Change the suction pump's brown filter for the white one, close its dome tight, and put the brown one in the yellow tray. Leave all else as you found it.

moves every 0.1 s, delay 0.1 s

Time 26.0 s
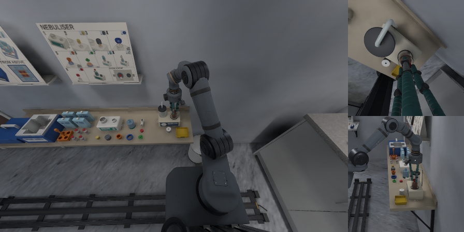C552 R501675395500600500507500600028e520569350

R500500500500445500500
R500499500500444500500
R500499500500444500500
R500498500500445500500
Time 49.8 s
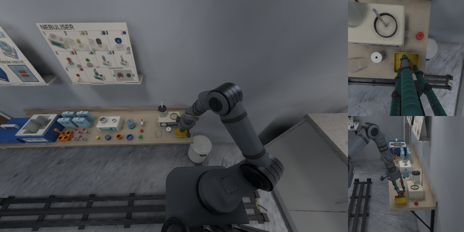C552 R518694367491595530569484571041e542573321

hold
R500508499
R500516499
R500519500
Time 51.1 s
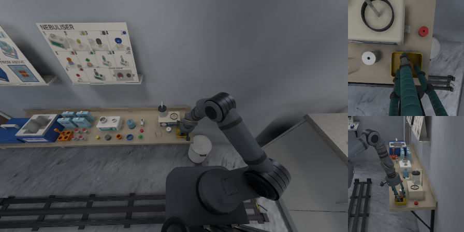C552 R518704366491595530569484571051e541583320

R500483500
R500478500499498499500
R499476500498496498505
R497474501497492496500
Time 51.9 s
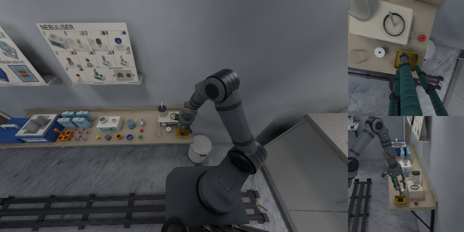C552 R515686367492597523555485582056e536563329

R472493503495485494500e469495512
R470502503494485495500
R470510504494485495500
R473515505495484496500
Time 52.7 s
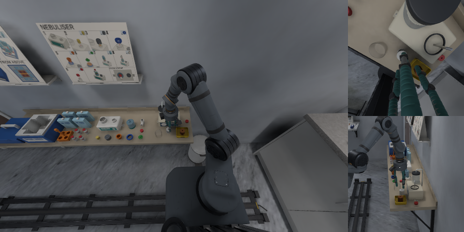C552 R494691370499600504513496599056e514568341

R494512501498493499500
R498507500
hold
hold
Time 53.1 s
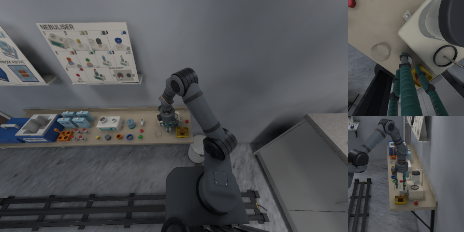C552 R490696370500600500502500600056e509573345

hold
R500508501
R500516502
R500518502
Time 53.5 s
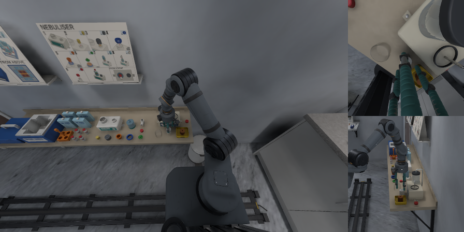C552 R490697371500600500502500600056e509574346

R500516501500500500478
R500511499
R500505500
hold
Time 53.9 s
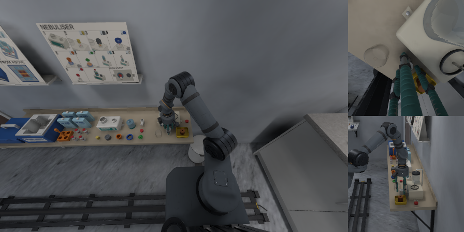C552 R490704371500600500502500600051e507579348

R500500500
hold
hold
R500500500500500500495
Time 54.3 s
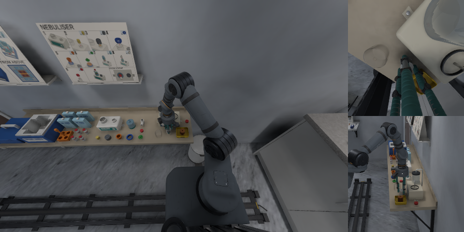C552 R490704371500600500502500600038e507580348

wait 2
R500490500500501500500
R500479500500504500500
R501467501500508500500
R501458502500511500500
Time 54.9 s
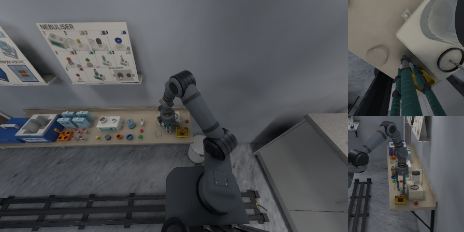C553 R490700371500600500505500600038e508576346

R502451504499513500500
R503448505499515500500
R504447509500516500500
R505448513500515499500
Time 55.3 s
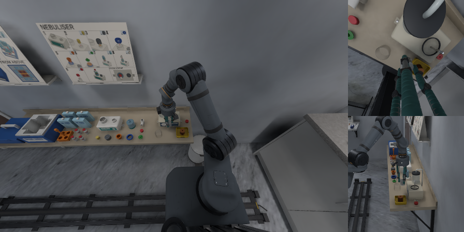C552 R491680372499600500524500597038e515564339

R508452520499515499500
R511459526499515499500
R514475532500514499500
R516493534500512500500
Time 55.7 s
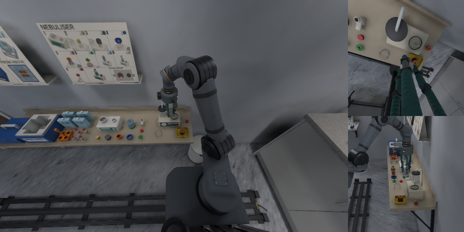C552 R494659380500600500545500589038e521558336

R514511531500511500500
R511523526501511500500
R506525516501508500500
R502519506501504500500
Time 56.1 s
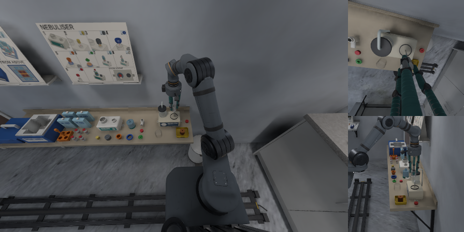C553 R500662393500600499560501580038e522564345

R500510501
hold
hold
hold
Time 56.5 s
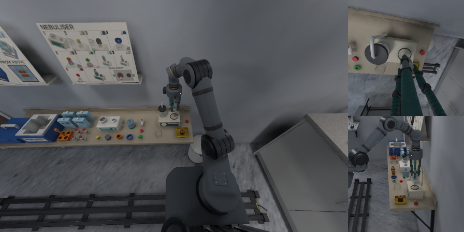C552 R501667395500600500563500578038e522566347

R501502499
R501504499
R500506500
R500506500
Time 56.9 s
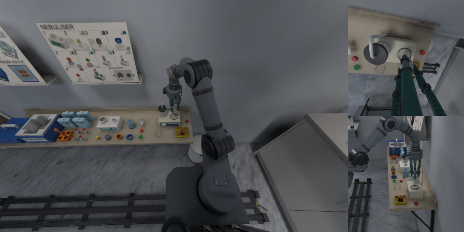C552 R501668394500600500563500578038e522566347

R500505500
R500505500
hold
hold
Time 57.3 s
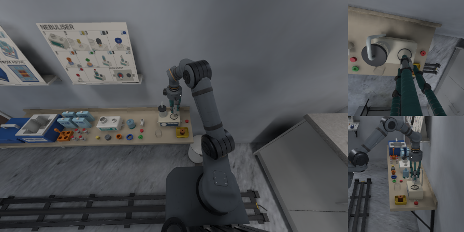C552 R501670394500600500563500578038e521567348

hold
hold
R500508500
R500516500
R500521500
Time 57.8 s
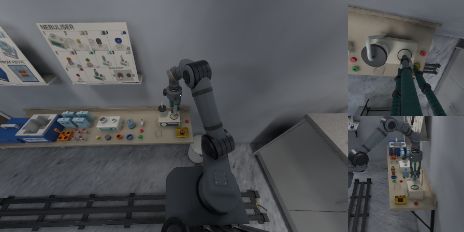C552 R501671395500600500563500578038e521568349

R500523500
R500521500
R500518500
R500513500
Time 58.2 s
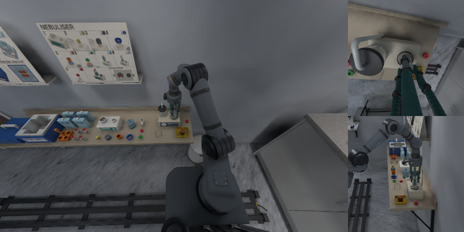C552 R501681394500600500563500578038e520572352

R500507500501500500516
R500503499500500500500
hold
hold
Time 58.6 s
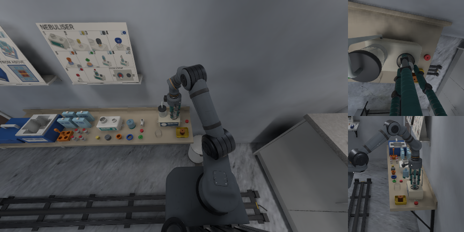C552 R501685394500600500563500578046e519574353

hold
hold
R500491500
R500482500
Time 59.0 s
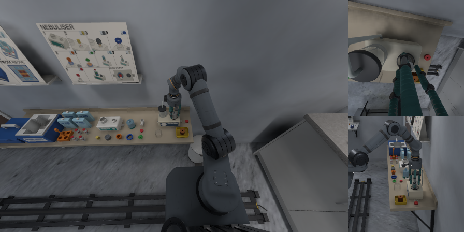C552 R501684394500600500563500578054e519574353

R499476499
R498475495500500500517
R493478485
R488485474
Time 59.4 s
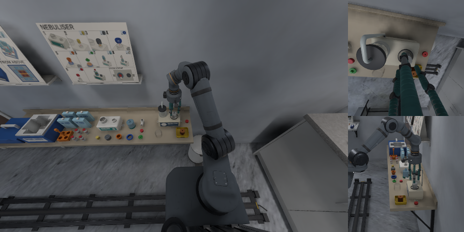C553 R500674393500600500563500578056e520569349

R481495464
R475505459
R469513460
R466518465
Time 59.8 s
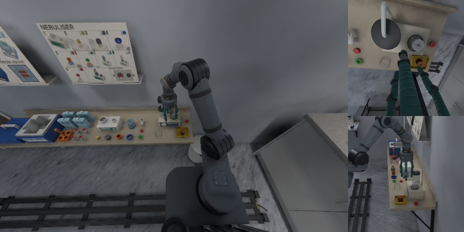C552 R491673377500600501563500578071e517562341

R464523470
R464526475
R468529481
R475529487
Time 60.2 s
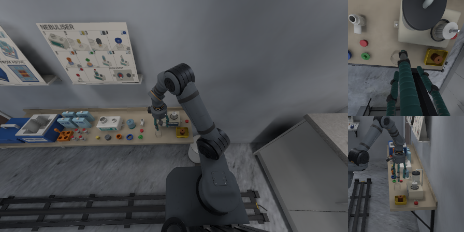C552 R476684365501600500563500578071e504565337

R485524493
R494517497
R498509499
hold
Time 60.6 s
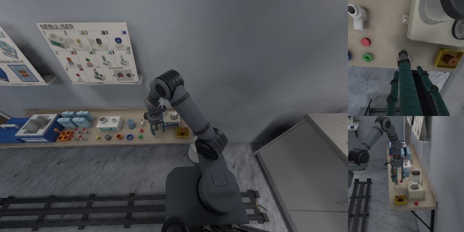C552 R470693362501600500563500578071e495572338

R500500500
hold
hold
R500505500
R500510501
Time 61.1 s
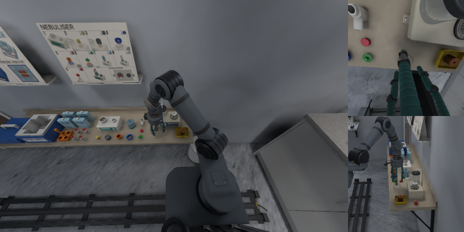C552 R470694362500600500563500578071e495572339

R499514501
R500515500
R500513500
R500510500500500500477
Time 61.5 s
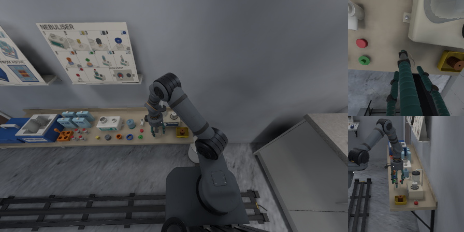C552 R470700362500600500563500578071e493576340

R500507500e501507501
R500504500
R500502500
R500501500
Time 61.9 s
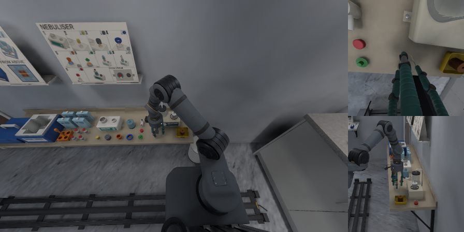C552 R470702363500600500563500578055e492579341

hold
hold
hold
hold
R500491500
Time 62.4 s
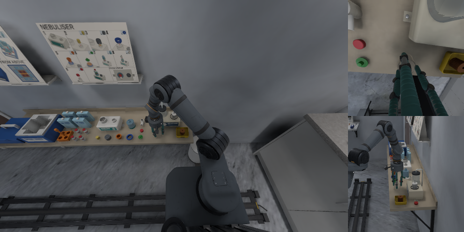C552 R470702363500600500563500578053e492579341

R501481501
R504468504
R508459508
R513455514500500500500
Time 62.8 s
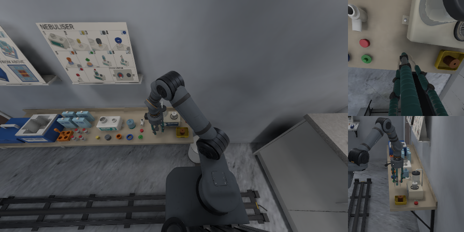C552 R471692364500600500563500578053e496574339

R518456519
R523459524
R526462528
R529467531
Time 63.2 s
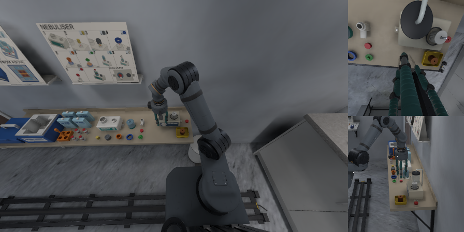C552 R480674372499600500562500578053e507563337

R531472534
R534481535
R534490536
R528505530
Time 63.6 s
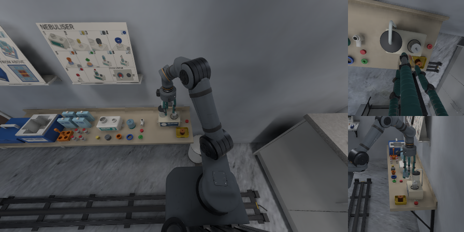C552 R493663386499600500562501578053e517561341

R521517522
R511523512
R504524505
R501521501
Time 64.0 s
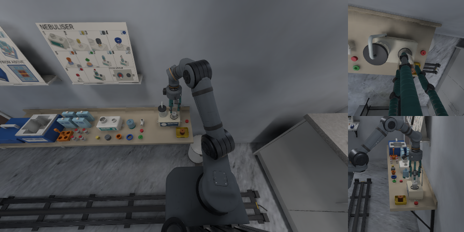C553 R501670394500600500562500578053e521567348

R500516501
R500509500
R500503500
hold
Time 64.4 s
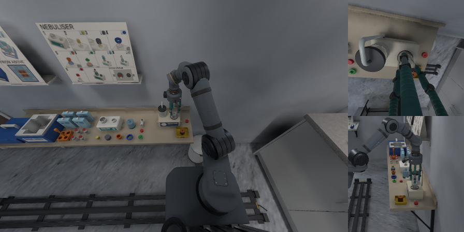C553 R501676395500600500563500578053e521570350

hold
R500501500
R500503500
R500504499
R500505499
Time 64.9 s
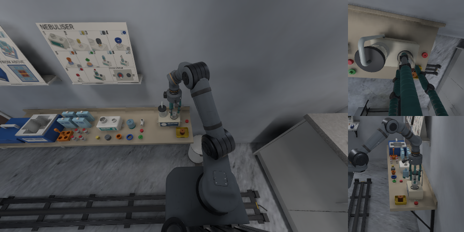C552 R501677395500600500563500578053e521570350

R500505500
R500504500
R499504500
R499504500
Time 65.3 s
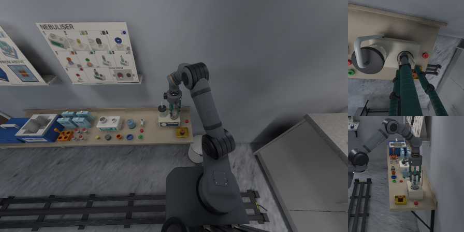C552 R501679394500600500563500578053e520571351

R500505500
R500505500
R500505500
R500504500
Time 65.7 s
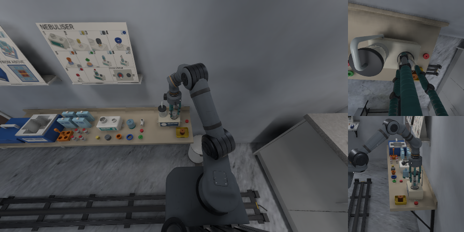C552 R501681394500600500562500578053e520572352

R500503500
hold
hold
hold
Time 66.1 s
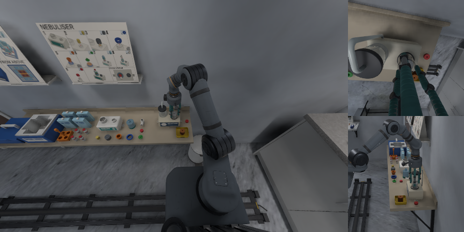C552 R501682394500600500563500578053e520572352

R500500500500500500512
hold
hold
hold
hold
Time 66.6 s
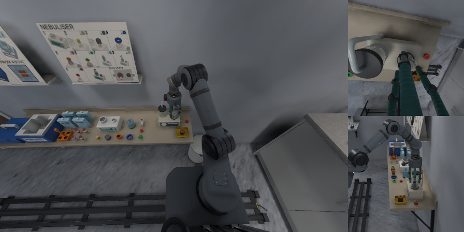C552 R501682394500600500563500578066e520572352

hold
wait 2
R500491500
R501482500
R502476502500497500500
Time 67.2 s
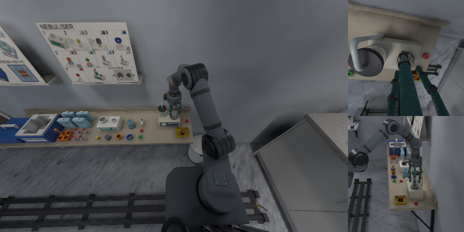C553 R501680394500600500562500578066e520572351

R506474504500493500480
R515480509500490500500
R526490512499488499500
R534504511499485500500
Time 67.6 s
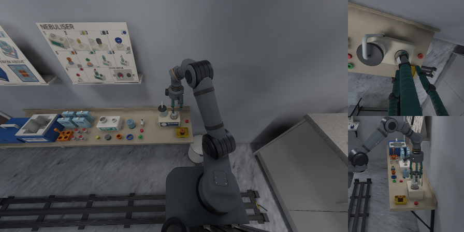C552 R506670397500600501553500585055e524567349

R538517507500484500500
R536527500500483500500
R530532494500483500500
R524537491500483500500
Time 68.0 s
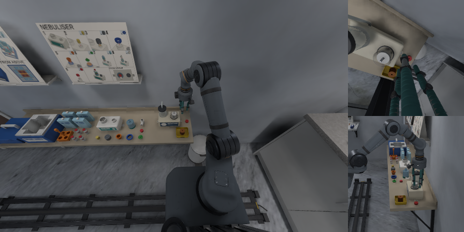C552 R521678399500600500530500595046e532570353

R520539491500483500500
R514539492500484500500
R508535494501486500500
R503526497501490500500
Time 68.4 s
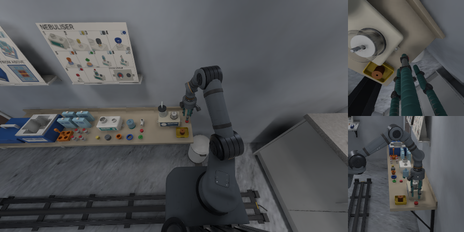C552 R528695395500600499506501600046e537577357

R501517499500494500500
R500509500500497500500
hold
hold
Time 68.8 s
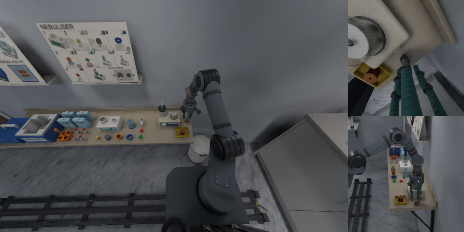C553 R529702395500600500498500600046e537582360

hold
R500506500
R500512500
R500514500
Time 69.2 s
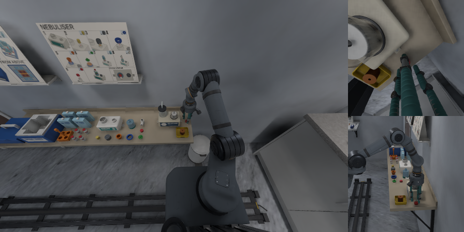C552 R529703395500600500498500600046e537582360

R500512500500500500476
R500508500
R500504500
hold
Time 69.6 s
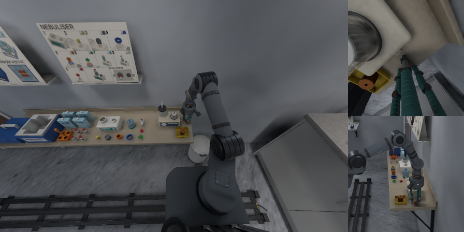C552 R529708395500600500498500600036e536586362

R500501500
hold
hold
R500500500500500500492
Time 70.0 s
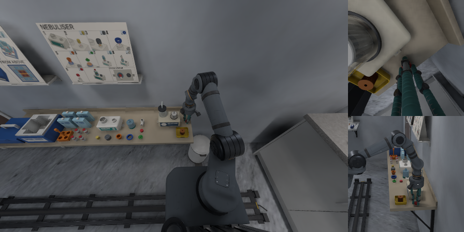C552 R529708395500600500498500600028e536586362

hold
hold
R500493500500498500500
R499484501500496500500
R497475503500491500500
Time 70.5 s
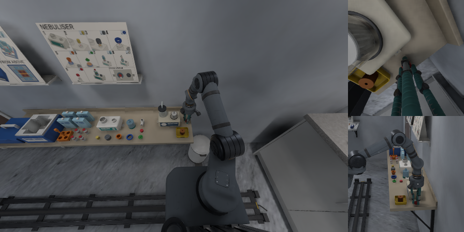C553 R529706395500600500496500600028e537586361

R495471506500487500500
R492468510500484499500
R490467512500483499500
R488468513499483500500
